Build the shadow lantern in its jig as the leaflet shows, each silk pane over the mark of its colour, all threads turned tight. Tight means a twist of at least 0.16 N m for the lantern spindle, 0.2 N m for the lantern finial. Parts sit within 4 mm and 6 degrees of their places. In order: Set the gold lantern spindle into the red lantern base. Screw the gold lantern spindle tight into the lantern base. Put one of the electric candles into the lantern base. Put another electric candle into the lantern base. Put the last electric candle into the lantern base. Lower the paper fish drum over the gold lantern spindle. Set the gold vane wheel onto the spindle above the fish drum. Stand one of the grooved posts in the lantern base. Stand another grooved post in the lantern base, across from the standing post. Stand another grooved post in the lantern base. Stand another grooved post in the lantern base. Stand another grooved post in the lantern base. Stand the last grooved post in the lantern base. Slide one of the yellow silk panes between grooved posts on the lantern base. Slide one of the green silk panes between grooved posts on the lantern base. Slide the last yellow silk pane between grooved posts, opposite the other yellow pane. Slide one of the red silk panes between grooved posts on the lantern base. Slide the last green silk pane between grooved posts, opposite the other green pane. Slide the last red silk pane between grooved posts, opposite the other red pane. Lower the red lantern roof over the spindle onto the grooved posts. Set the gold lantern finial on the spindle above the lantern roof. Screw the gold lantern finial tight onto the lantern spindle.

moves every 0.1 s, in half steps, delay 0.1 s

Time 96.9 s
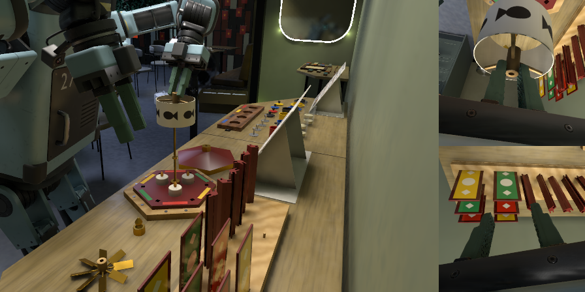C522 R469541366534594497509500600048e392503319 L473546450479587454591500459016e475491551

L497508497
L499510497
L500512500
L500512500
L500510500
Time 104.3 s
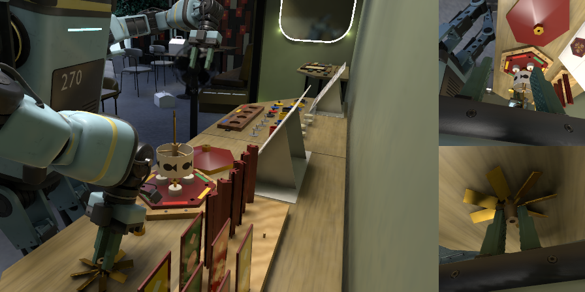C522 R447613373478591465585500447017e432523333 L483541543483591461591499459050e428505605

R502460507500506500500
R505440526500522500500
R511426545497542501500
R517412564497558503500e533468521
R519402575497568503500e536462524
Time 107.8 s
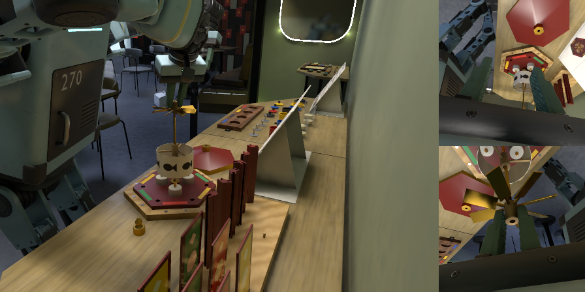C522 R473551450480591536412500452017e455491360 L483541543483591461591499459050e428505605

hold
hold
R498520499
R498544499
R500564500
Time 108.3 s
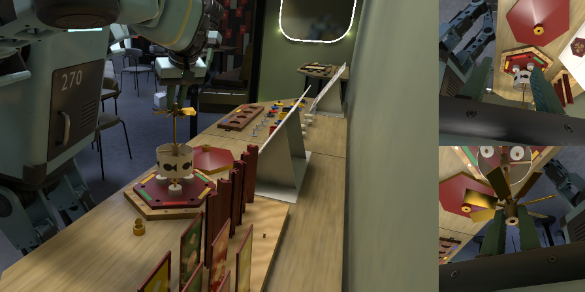C522 R473554450481591536412500452017e455493360 L483541543483591461591499459050e428504605

R500584500
R500578500e512532509
R498560499
R498538499
R498524499
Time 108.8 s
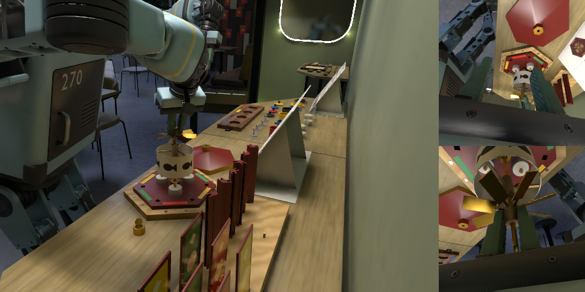C522 R473571450480591536412500452016e458500361 L483541543483591461591499459050e428504604

R500510500
hold
hold
hold
R500502500
R500506500
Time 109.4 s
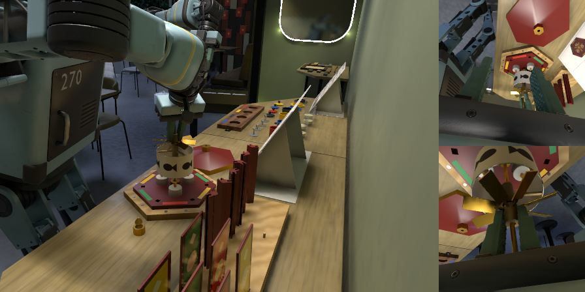C522 R473574450481591536412500452016e458502362 L483541543483591461591499459050e428504604

R500510500
R500500500
hold
hold
hold
hold
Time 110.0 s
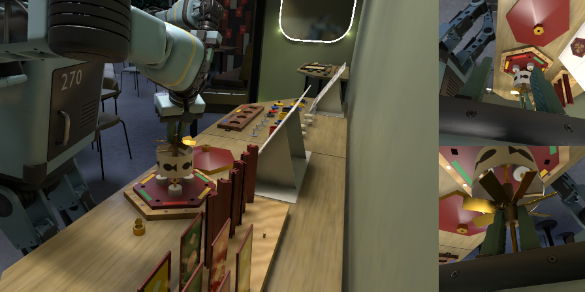C522 R473574450481591536412500452016e458502362 L483541543483591461591499459050e428504604

hold
R501500498500500500512
hold
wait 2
R504500501
hold
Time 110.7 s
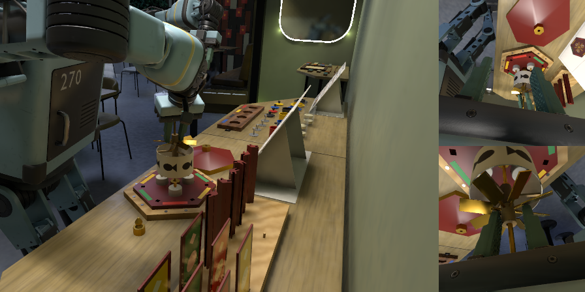C522 R472574450480591536412500452028e458502361 L483541543483591461591499459050e428504604

hold
R504482501
R505464498
R516464487497494497500
R522478470493488495500
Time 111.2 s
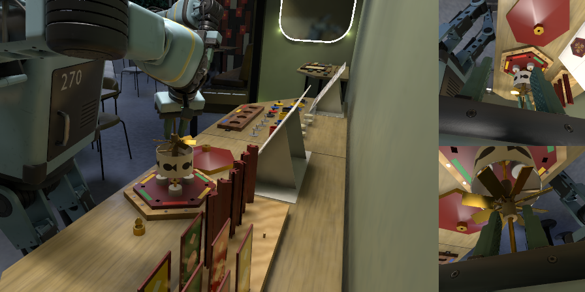C522 R473570450480591535412500452028e457500361 L483541543483591461591499459050e428504604

R539488440490478492500
R557492410485468490504
R570494394481462487500e487488482
R573494391480460484508e487486484
R574492387481458482500e485490482
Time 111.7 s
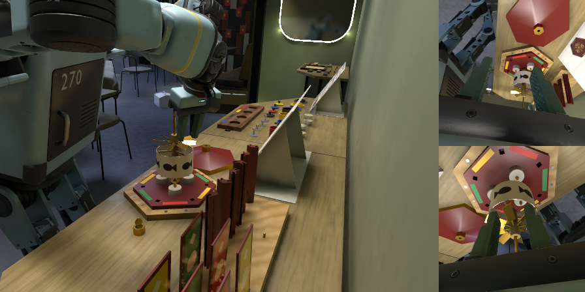C522 R487567429482597519428500431037e454497356 L483541542483591461591500459050e428504604

R574490389484458481500e484492481
R572494392486460480500e482496478
R570494398488462481500e482498478
R553500422491470484500
R536500449493480489500
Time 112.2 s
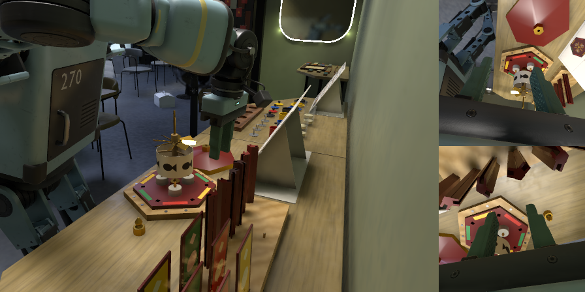C522 R506565401496600502457500410037e450497351 L483541543483591461591500459050e428504604

R518500475496490494500
hold
hold
hold
R500518504
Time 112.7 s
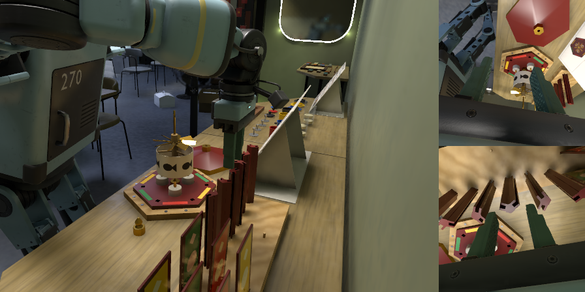C522 R509565396500600500463500407037e449497350 L483541543483591461591499459050e428504604

R502538505
R501544503
R502538501
R500522500
hold
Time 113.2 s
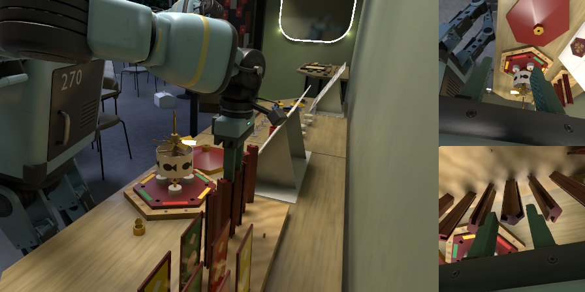C522 R510574397500600500463499407037e451502351 L483541543483591461591500459050e428504604

hold
R500500500501500498463
hold
hold
hold
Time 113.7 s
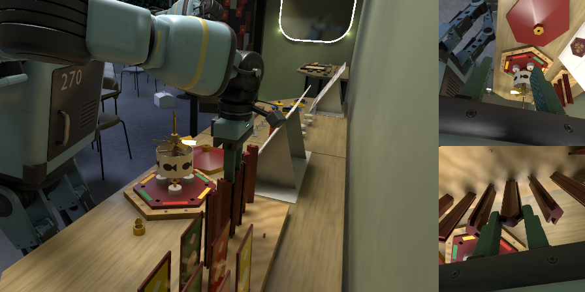C522 R509574397501600500463500407028e451502350 L483541543483591461591499459050e428504604

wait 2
R500482500
R500462500e497478501
R499454502e496476500
R494462504499496502500e496480500
R482476515499482502500e494486498
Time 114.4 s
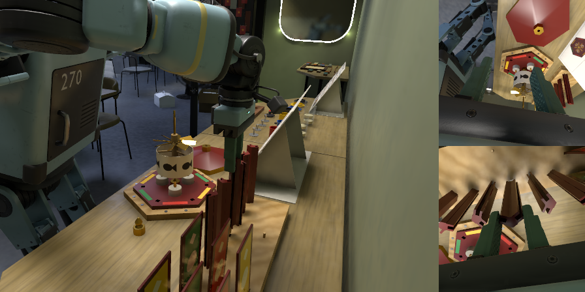C522 R509566397500600500464500407028e450497350 L483541543483591461591499459050e428504604

R464490527500462500500e492492493
R443498543502440501500e491494490
R426500556501422503500
R417502561499418502500
R417502561500418500500
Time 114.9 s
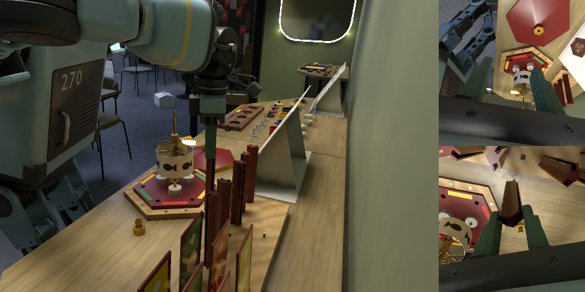C522 R493565409500600500521500402027e448496348 L483541543483591461591499459050e428504604

R415504562501414503500e505496508
R414502564501410503500e511492517
R416502565501412503500e516494521
R422506561501420503500e520498527
R441506544499440502500
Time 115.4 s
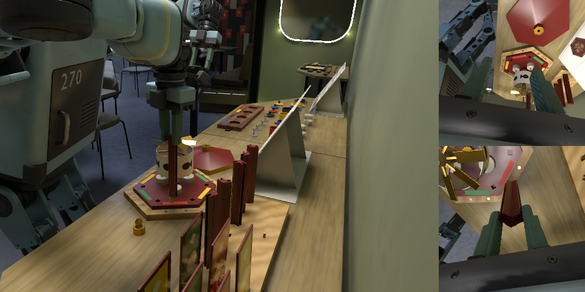C522 R471566425500600500585500447027e451495353 L483541543483591461591500459050e428504604

R460506528500460500500
R480506514502480501500
hold
hold
hold
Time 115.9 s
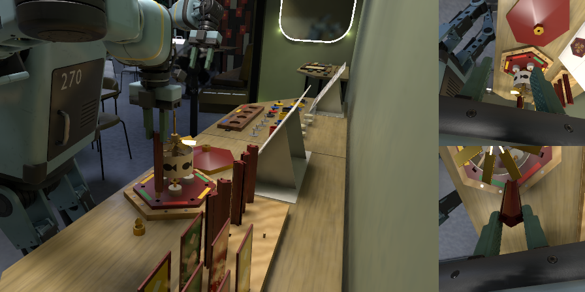C522 R465567429500600500593500464027e453495355 L483541543483591461591500459050e428504604

R500498500500490500500
R499496502500478500500
R499494502500470500500
R499496502500468500500
R500502500500476500500
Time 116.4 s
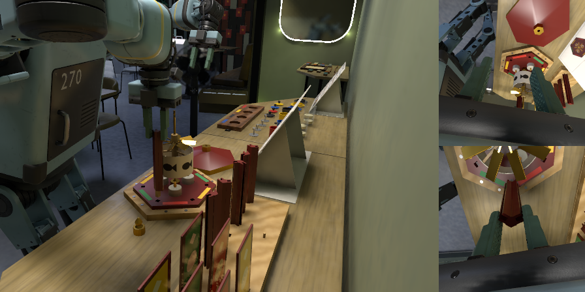C522 R465566430500600500598500480027e453495355 L483541543483591461591499459050e428504604

R500506500500488500500
hold
hold
hold
R499504502
R497508501
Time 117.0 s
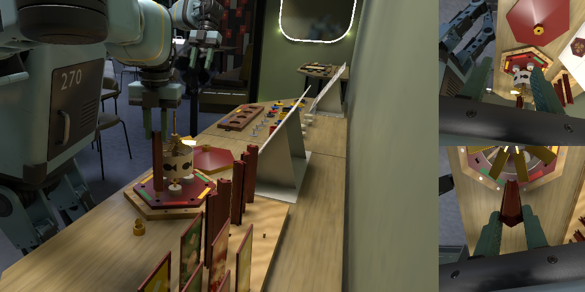C522 R465567430500600500599500488027e453496355 L483541543483591461591499459050e428504604

R497510501
R500508500
R500508500
R500508500
R500510500
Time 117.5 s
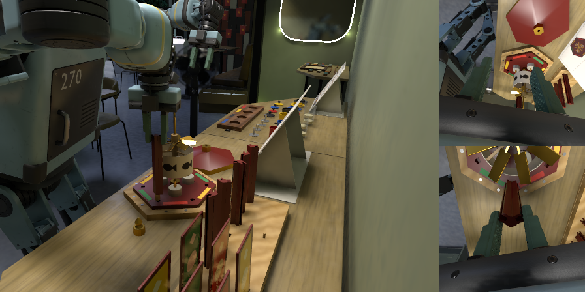C522 R465570430500600500599500488027e454498356 L483541543483591461591499459050e428504604

R500512500
R498512499
R500500500
hold
hold
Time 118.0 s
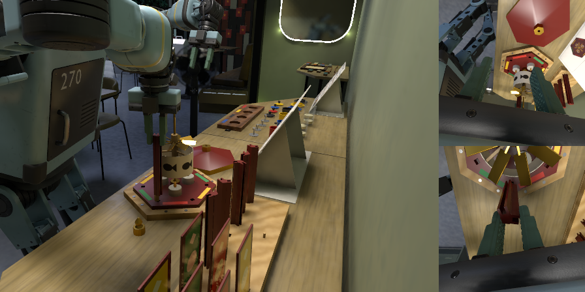C522 R465570430500600500599500488020e454498356 L483541543483591461591500459050e428504604

R498500499
hold
hold
R500492500
R500486500500494500500
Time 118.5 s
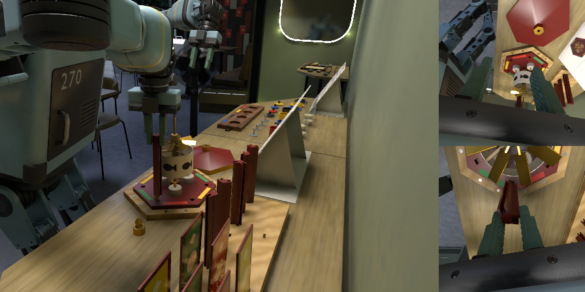C522 R465570430500600500599500488020e454498356 L483541543483591461591499459050e428504604

R503488499502478501500
R503496497504460501500
R506500496504442500500
R507500494506432500500
R504500495506442502500e493504489
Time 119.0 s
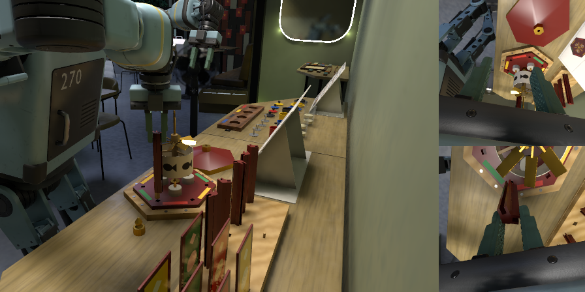C522 R466568429499600503596500529020e452500353 L483541543483591461591499459050e428504604

R503500497504460501500
R503500499502478501500
hold
hold
hold
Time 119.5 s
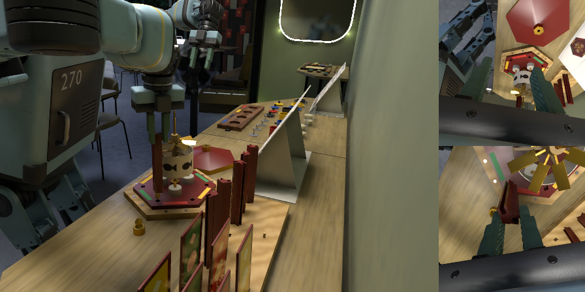C522 R466568428497600505588500547020e452500352 L483541543483591461591499459050e428504604

R497502501
hold
R499504502
R499506502
R499510502
R500510500
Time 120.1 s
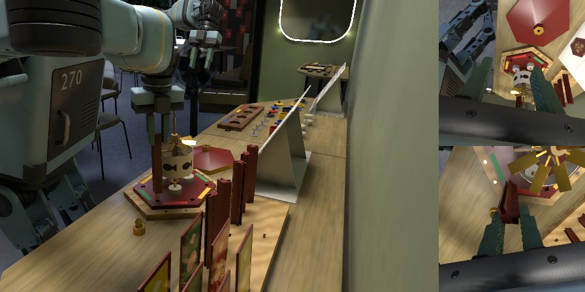C522 R466569429497600505589500546020e452501352 L483541543483591461591499459050e428504604

R500512500
R500512500
R500512500
R500512500
R500512500
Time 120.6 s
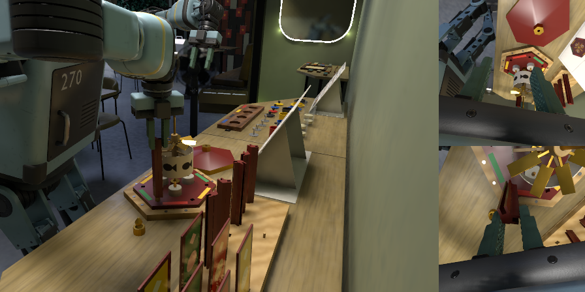C522 R466572429498600505589500546020e452502353 L483541543483591461591499459050e428504604

R498510499
R498510499
R500508500
hold
R500500500
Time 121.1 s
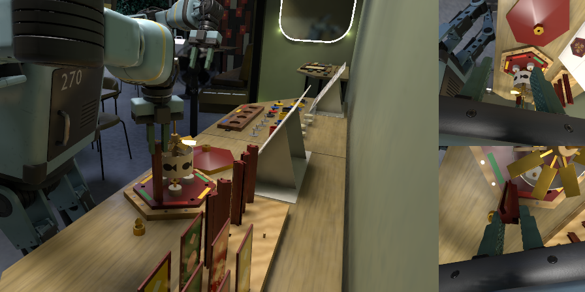C522 R466575429498600505589500546020e453504353 L483541543483591461591499459050e428504604

hold
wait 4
R500500500500500500511
hold
hold
hold
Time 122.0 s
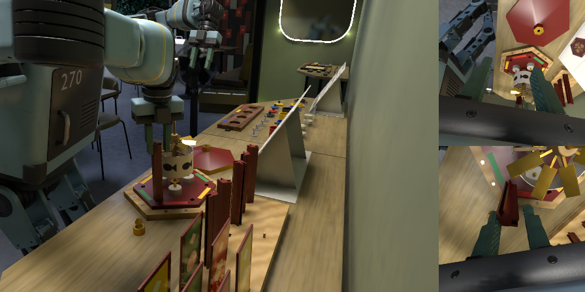C522 R466575429498600505589500546031e453504353 L483541543483591461591499459050e428504604

hold
hold
hold
hold
hold
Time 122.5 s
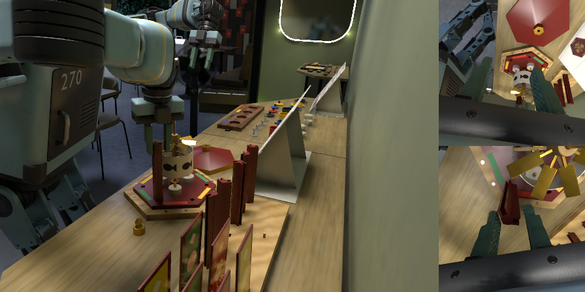C522 R466575429498600505589500546031e453504353 L483541543483591461591499459050e428504604

hold
hold
hold
hold
R499482502
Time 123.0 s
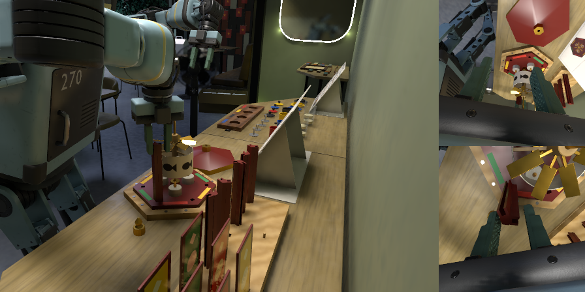C522 R466575429498600505589500546031e453504353 L483541543483591461591499459050e428504604

R500464500
R505464493500498500500
R510476485500494500500
R523484462498486499500
R538490437498476499500
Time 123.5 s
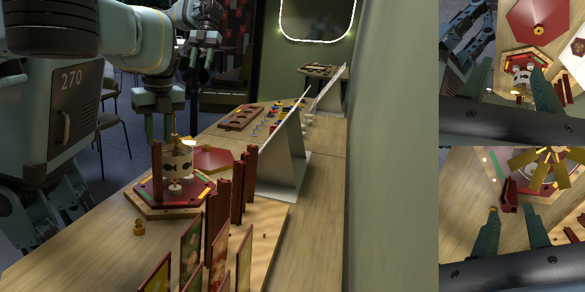C522 R467568426498600505587500549031e450501349 L483541543483591461591499459050e428504604

R551492414498470499500
R557494404498466499505
R560494401498464499500e459502461
R560494401497462497500e464500470
R561494399497462497500e467502473
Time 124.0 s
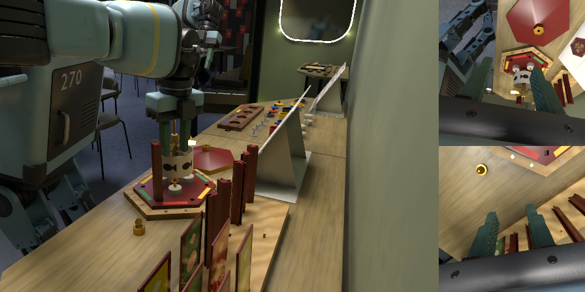C522 R482566402498600502569500573036e439502338 L483541543483591461591499459050e428504604

R560494401499462497500
R558496407499464497500
R554498411497468497500
R542500434497474497500
R529502457498482499500
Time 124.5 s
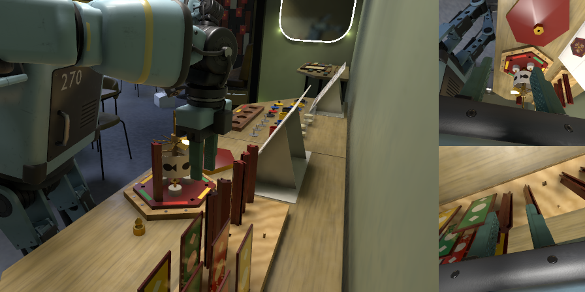C522 R498565377500600500542500591036e434504334 L483541543483591461591499459050e428504604

R514502480
hold
hold
hold
R501520498
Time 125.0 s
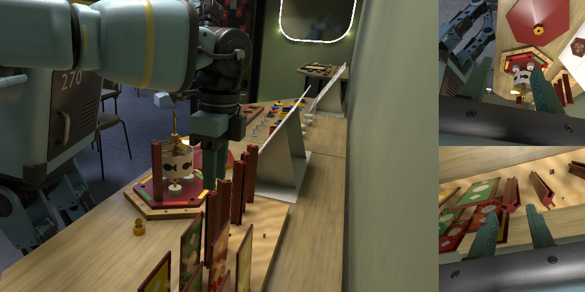C522 R500565373500600500537500593036e435505334 L483541543483591461591499459050e428504604

R501538496e502508501
R501544498
R502534501
R500524500
hold
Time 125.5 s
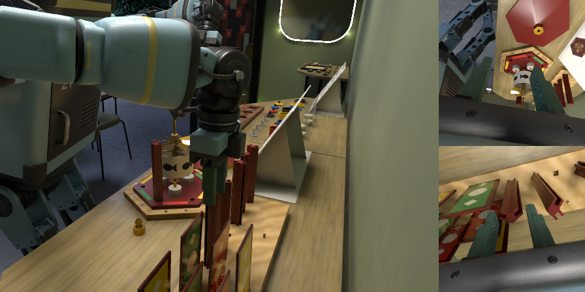C522 R500574373499600500537501593036e435507335 L483541543483591461591500459050e428504604

hold
R499498502501500498463
hold
R500500500
hold
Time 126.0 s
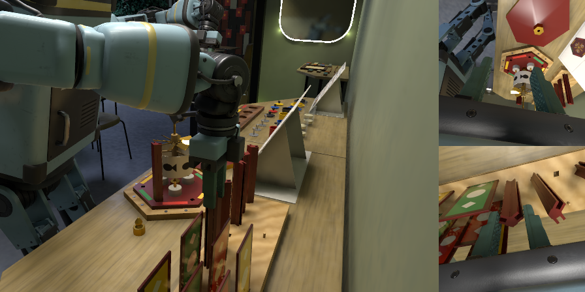C522 R500574373500600500537500593029e435507334 L483541543483591461591499459050e428504604

hold
hold
R500480500
R500460500
R499454502500498500500
R493462506499496502500
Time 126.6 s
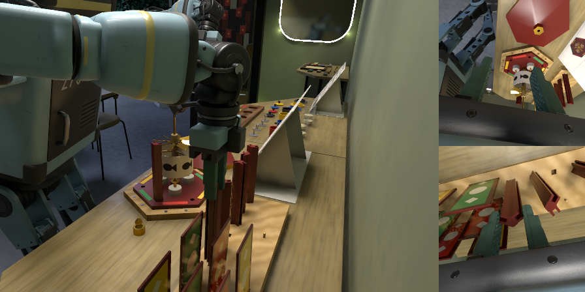C522 R500568373500600500537500593028e434505334 L483541543483591461591499459050e428504604

R480474525499486502500
R467486549500474500500
R460496579501460498500e510488508
R462498603501450498500e528486523
R475498619499448497500e545490538
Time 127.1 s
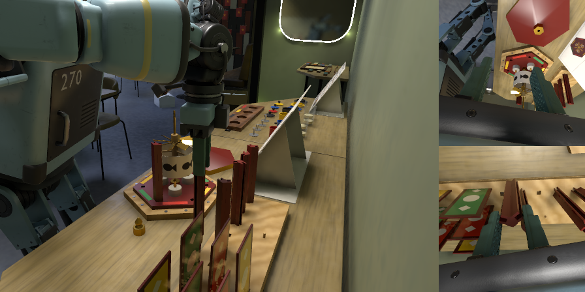C522 R492564389501600500509500600028e437502336 L483541542483591461591500459050e428504604

R492496623500450494500e558492551
R505500624502452494500e564494562
R511500626502452494500e565496571
R513498626503452493500e562496579
R511504624505454493500e557500581
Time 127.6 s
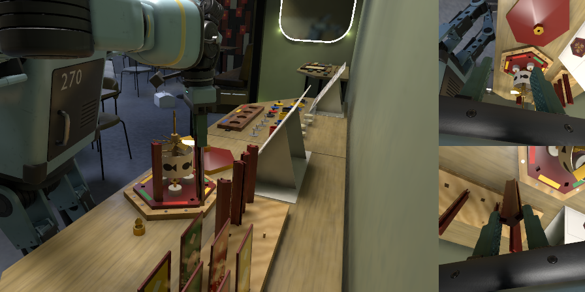C522 R492563423507600502464501593028e453501354 L483541543483591461591499459050e428504604

R513506625504454495500e553504586
R511504624504454495500e549506591
R501504622501452498500e542508595
R486506618499448502500e536510599
R462504608494444504500e526504597
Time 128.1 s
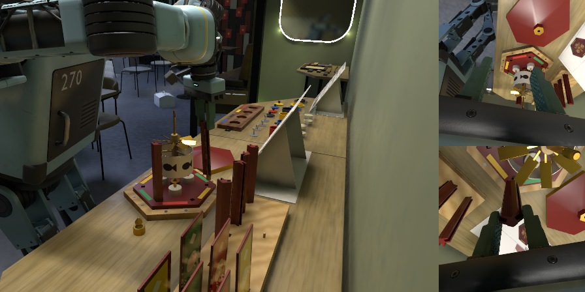C522 R493564456506600507426500568028e466502380 L483541543483591461591499459050e428504604

R443510590489444507500e520504591
R446510563489454507500e512502571
R460510534492470505500e505502544
R480504514497486503500
R493502502499496502500
